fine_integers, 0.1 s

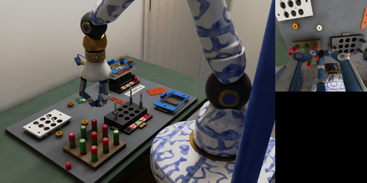R 435 90 137, 1 0 -100, -59 -81 -1, 11, tips 0 -15 146, 12 9 147, -9 6 144. Base. Camera -161 666 630, 53 -70 -48, -79 -61 2
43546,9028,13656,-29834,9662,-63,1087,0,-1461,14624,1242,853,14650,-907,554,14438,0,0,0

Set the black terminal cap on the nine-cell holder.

38592,5628,13936,-30109,8887,65,0,0,-1244,14529,847,259,14356,-707,454,14438,-10,4,0
